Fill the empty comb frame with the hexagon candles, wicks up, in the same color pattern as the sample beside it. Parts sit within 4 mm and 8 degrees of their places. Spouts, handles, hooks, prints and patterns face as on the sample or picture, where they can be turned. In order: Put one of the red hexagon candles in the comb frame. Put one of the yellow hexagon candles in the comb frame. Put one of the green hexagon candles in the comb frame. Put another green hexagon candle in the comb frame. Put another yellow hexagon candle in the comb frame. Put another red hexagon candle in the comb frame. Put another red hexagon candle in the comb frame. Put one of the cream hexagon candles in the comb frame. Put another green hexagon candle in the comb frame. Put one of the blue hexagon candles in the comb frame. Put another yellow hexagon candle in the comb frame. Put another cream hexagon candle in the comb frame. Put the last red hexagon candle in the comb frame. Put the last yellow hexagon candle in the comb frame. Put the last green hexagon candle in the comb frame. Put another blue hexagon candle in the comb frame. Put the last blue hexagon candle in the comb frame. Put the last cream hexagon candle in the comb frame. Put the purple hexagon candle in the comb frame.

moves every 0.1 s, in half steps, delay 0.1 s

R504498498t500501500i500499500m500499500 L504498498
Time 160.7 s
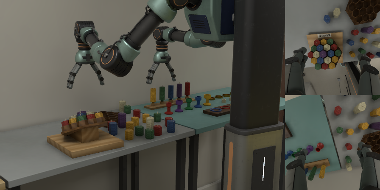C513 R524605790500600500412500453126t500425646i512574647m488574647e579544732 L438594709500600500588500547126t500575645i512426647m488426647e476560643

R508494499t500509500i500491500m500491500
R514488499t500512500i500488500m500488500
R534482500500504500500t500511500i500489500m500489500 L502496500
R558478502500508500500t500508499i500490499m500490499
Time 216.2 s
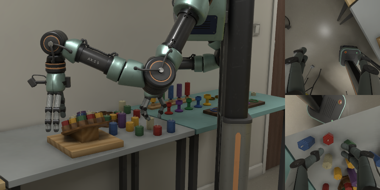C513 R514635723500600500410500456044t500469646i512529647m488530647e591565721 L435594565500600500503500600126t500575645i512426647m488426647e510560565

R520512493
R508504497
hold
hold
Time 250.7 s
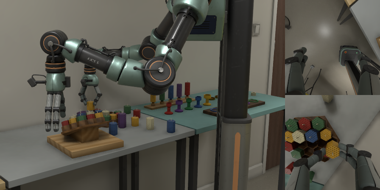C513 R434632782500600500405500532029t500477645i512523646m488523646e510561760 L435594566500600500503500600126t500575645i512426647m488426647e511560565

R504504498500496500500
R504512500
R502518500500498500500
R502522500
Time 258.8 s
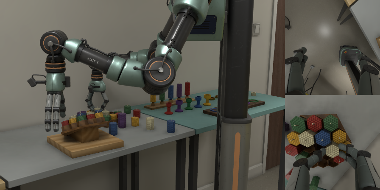C513 R443640779500600500405500531029t500477645i512522646m488523646e519566759 L435594566500600500503500600126t500575645i512426647m488426647e511560565

hold
Rt500508498i500494499m500494499
R504500500t500503499i500498499m500498499
R504496500t500499500i500501500m500501500
R506490500t500498500i500502500m500502500
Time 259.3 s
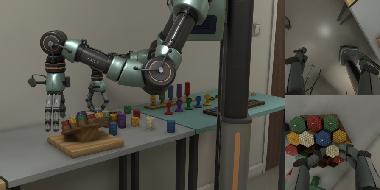C513 R443640778500600500405500531030t500476646i512523646m488523646e519566759 L435594566500600500503500600126t500575645i512426647m488426647e511560565

R514472505t500497500i500503500m500503500
R529458508t500496500i500504500m500504500
R555460516t500495500i500505500m500505500
R582470524500498500500
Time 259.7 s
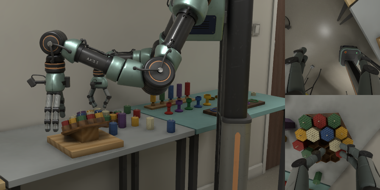C513 R445635779500600500405500531036t500473646i512526646m488526646e523566762 L435594566500600500503500600126t500575645i512426647m488426647e511560565

R598484531498496500500
R609494534498496500500
R611500532500496500500
R613504532
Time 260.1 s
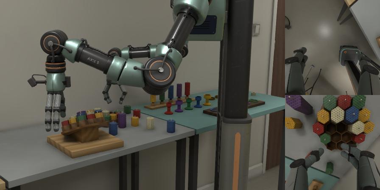C513 R468631786500600500404500529043t500469646i512529646m488529647e543560776 L435594566500600500503500600126t500575645i512426647m488426647e511560565

R602514529498496500500
R596526527
R572528521
R549524515500498498500
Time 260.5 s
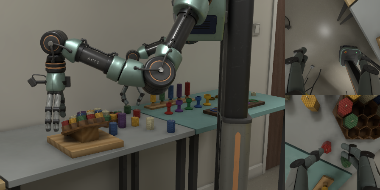C513 R489635792499600500404500527044t500469646i512530646m488530647e560544790 L435594566500600500503500600126t500575645i512426647m488426647e511560565

R524514506
R510506501500500500500
hold
hold
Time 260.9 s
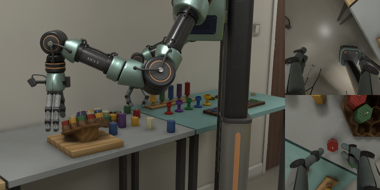C513 R493638794500600500403500526044t500469646i512530646m488530647e563541791 L435594566500600500503500600126t500575645i512426647m488426647e510560565

hold
R500506500
R498514498t500501500
R498524496500502500500t500505499i500497500m500497500
R498530498t500504500
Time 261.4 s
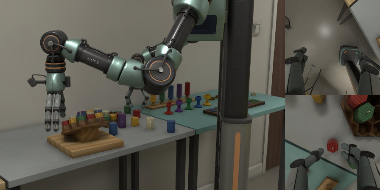C513 R493640794500600500403500526043t500469646i512530646m488530647e563543789 L435594566500600500503500600126t500575645i512426647m488426647e511560565

R500528498t500505500i500496500m500495500
R502520500t500504500i500496500m500495500
R502510500t500504500i500496500m500495500
R500500500i500496500
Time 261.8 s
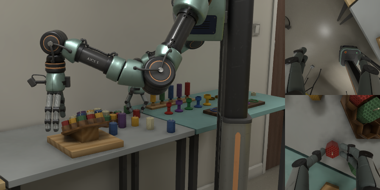C513 R492646794500600500404500527034t500474645i512526646m488525647e562550784 L435594566500600500503500600126t500575645i512426647m488426647e511560565

R498494498t500509497i500494498m500494498
R492488497t500518494i500488497m500487496
R476474494500502500500t500520492i500486496m500485495
R457458491t500513496i500491498m500490497
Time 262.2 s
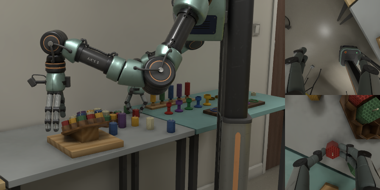C513 R492646793500600500404500527030t500476645i512523646m488523646e562550784 L435594566500600500503500600126t500575645i512426647m488426647e511560565

R437446486500504500500t500511496i500493498
R425442483500506500500t500509497i500494498
R425452481500506500500m500491498
R433466485500504500500t500508498i500495499m500492498
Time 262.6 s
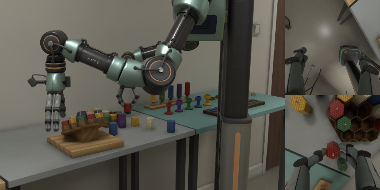C513 R481637791500600500404500529028t500478645i512522646m488523646e554552784 L435594566500600500503500600126t500575645i512426647m488426647e511560565

R451486489
R472500494500502500500
R488504497
R498502498t500508498
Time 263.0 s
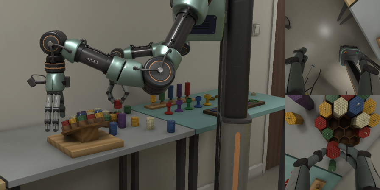C513 R468632788500600499405501532028t500477645i512523646m488523646e545558779 L435594566500600500503500600126t500575645i512426647m488426647e511560565

Rt500507498m500493498
Ri500496499
hold
Rt500506498
Rm500494498
R500500498500492502500
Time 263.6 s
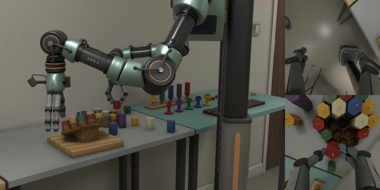C513 R467632788500600500405500532029t500477645i512522646m488523646e544559778 L435594566500600500503500600126t500575645i512426647m488426647e511560565

R500504498502486502500
R500512498502488500500t500507498
R500518498500492500500
R502522498
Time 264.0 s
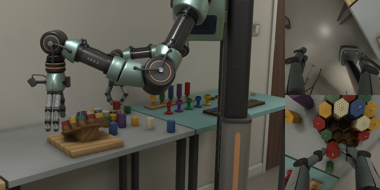C513 R467634788500600500403500526029t500477645i512522646m488523646e544560777 L435594566500600500503500600126t500575645i512426647m488426647e511560565

R504524498
R502526500
R502524500
R502522500
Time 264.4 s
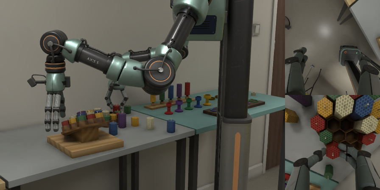C513 R467639788500600500403500524029t500477645i512522646m488523646e543562774 L435594566500600500503500600126t500575645i512426647m488426647e511560565

R502520500
R500514500
R502508500
hold
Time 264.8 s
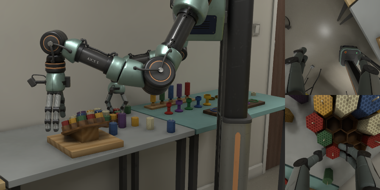C513 R467644788500600500403500524029t500477645i512522646m488523646e542564772 L435594566500600500503500600126t500575645i512426647m488426647e511560565

hold
Rt500506498i500497499m500495499
R502498500t500502500i500499500m500498500
R502494500t500499500i500501500m500501500
R502490498t500498500i500502500m500502500
R506476496500504500500t500497500i500504500m500503500
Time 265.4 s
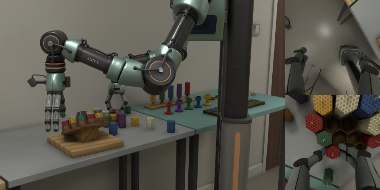C513 R467644788500600500403500524030t500476646i512523646m488524647e542564772 L435594566500600500503500600126t500575645i512426647m488426647e511560565

R511462489500506500500t500496500i500505500m500504500
R521456479500514500500t500494500i500505500m500504500
R530458466500522500500
R539466453500528500500i500502500m500502500
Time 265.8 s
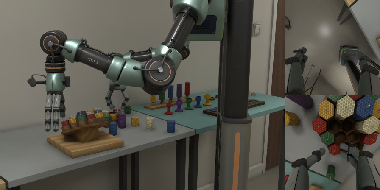C513 R468639786500600500404500527037t500473646i512527646m488527647e546561775 L435594566500600500503500600126t500575645i512426647m488426647e511560565

R544480445498532500500
R548492443498536500500
R548498441500538500500
R548500441500536500500
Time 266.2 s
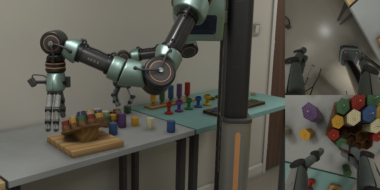C513 R477633775500600500413499550043t500469646i512529646m488529647e556559777 L435594566500600500503500600126t500575645i512426647m488426647e511560565

R548502443498536500500
R544510447498534500500
R539518453500530498500
R530520466500520498500
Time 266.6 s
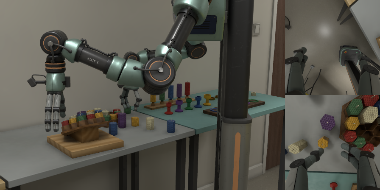C513 R487634763499600500429499570043t500469646i512529646m488529647e565561772 L435594566500600500503500600126t500575645i512426647m488426647e511560565

R519518479500512500500
R509512489500506500500
R504504498
hold
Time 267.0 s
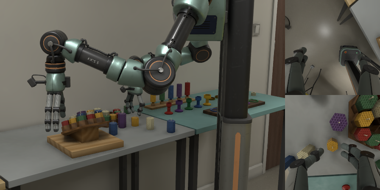C513 R491638758500600500437500578043t500469646i512529646m488530647e568564766 L435594566500600500503500600126t500575645i512426647m488426647e510560565

hold
hold
R500506502500498500500
R500516502500494500500t500501500
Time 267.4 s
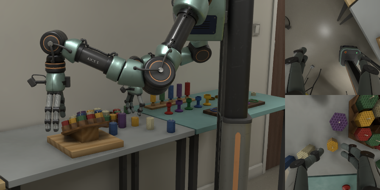C513 R491638758500600500437500578043t500469646i512529646m488530647e568564766 L435594566500600500503500600126t500575645i512426647m488426647e510560565

R500526502500494502500t500504499i500497499m500497499
R500532502500494502500t500503500i500497500m500497500
R500528502t500505500i500496500m500495500
R502520500i500496501
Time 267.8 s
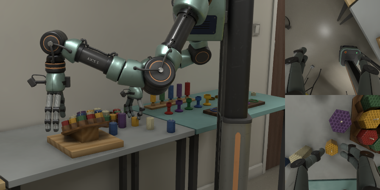C513 R490644758500600500434500575038t500472645i512527646m488527646e568566763 L435594566500600500503500600126t500575645i512426647m488426647e510560565

R502510500t500505500i500496500m500496500
R502502500500500500500t500501500i500499500m500499500
R500496502t500510497i500493498m500493498
R500490504t500518493i500487496m500486496
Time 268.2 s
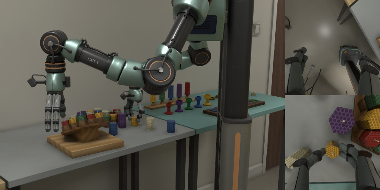C513 R491646758500600500434500575032t500475645i512525646m488524646e567567761 L435594566500600500503500600126t500575645i512426647m488426647e511560565

R493478511500504500500t500522491i500483494m500483494
R483464519500510500500t500519493i500484495m500484495
R468448532500516500500
R455438547500520500500i500485496
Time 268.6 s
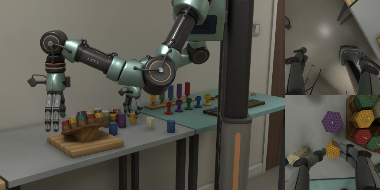C513 R488641761500600500437500578028t500478644i512523646m488523646e566565765 L435594566500600500503500600126t500575645i512426647m488426647e511560565

R446436558500526500500t500517494m500485496
R438440564500530500500i500486496m500486496
R435454569500532500500
R436470567500530500500t500516494i500487496m500487496
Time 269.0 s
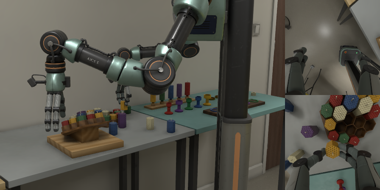C513 R477629772500600500451500587028t500477645i512523646m488523646e556559777 L435594566500600500503500600126t500575645i512426647m488426647e511560565

R436488565500530500500t500515495i500488496
R440504562500528502500m500488496
R453520549500522502500
R464526537502516500500
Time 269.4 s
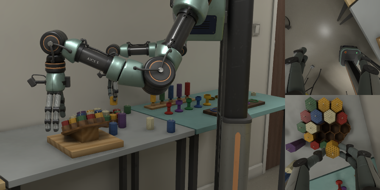C513 R462627787500600500473500596028t500477645i512523646m488523646e542559778 L435594566500600500503500600126t500575645i512426647m488426647e511560565

R480524523502510500500t500515495i500489497m500488497
R491518511500506502500
R498508504
hold
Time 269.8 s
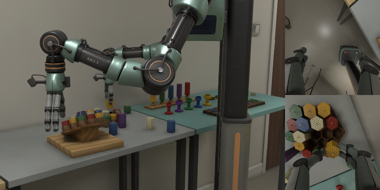C513 R458632791500600499480501598028t500477645i512523646m488523646e535561774 L435594566500600500503500600126t500575645i512426647m488426647e511560565

R502498500502500500500
Rt500513496m500489497
hold
Ri500490497
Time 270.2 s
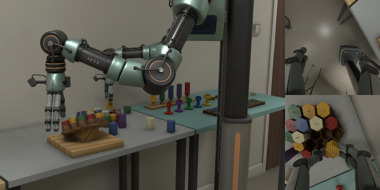C513 R458632792500600500480500598029t500477645i512523646m488523646e534561774 L435594566500600500503500600126t500575645i512426647m488426647e511560565

hold
R504500500500502500500m500490497
R504504500
R504512500500502500500
R502518500
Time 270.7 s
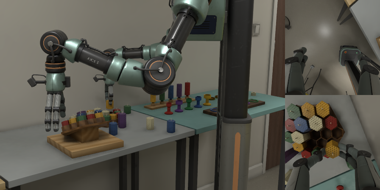C513 R458633791500600500481500598029t500477645i512523646m488523646e534561774 L435594566500600500503500600126t500575645i512426647m488426647e511560565

R502522500
R502524500
R502526498
R502524498
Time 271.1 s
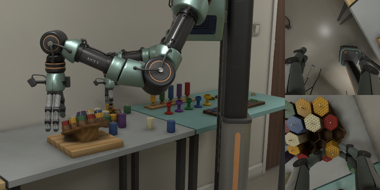C513 R458638792500600500481500598029t500477645i512523646m488523646e533562772 L435594566500600500503500600126t500575645i512426647m488426647e511560565

R502522500
R502520500
R502514500
R502508500
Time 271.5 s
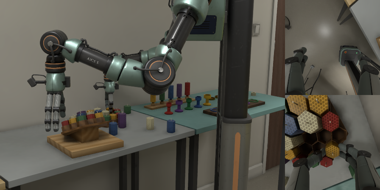C513 R458644791500600500481500598029t500477645i512523646m488523646e531564769 L435594566500600500503500600126t500575645i512426647m488426647e511560565

hold
hold
Rt500506499i500495499m500495499
R502498500t500500499i500499500m500499500
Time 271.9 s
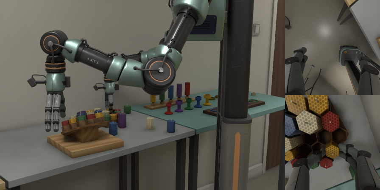C513 R458644791500600500481500598029t500477645i512523646m488522646e531564769 L435594566500600500503500600126t500575645i512426647m488426647e511560565

R502494500t500499500i500502500m500502500
R504490502t500498500i500503500m500503500
R509474507500504500500t500497500i500504500m500504500
R515460515500508502500t500495500i500505500m500505500
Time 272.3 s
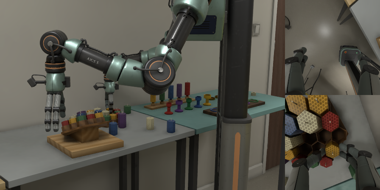C513 R458643792500600500481500598034t500474645i512525646m488525646e531564769 L435594566500600500503500600126t500575645i512426647m488426647e511560565

R530458532500516502500
R548466549498526500500t500497500m500503500
R558480562498532500500
R565490570500536500500
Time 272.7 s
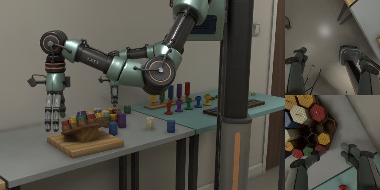C513 R465636799500600500496500600042t500470645i512529646m488529647e538559777 L435594566500600500503500600126t500575645i512426647m488426647e511560565

R563500568500534500500
R556504562500532500500
R545510547500524500500
R528512526500514500500
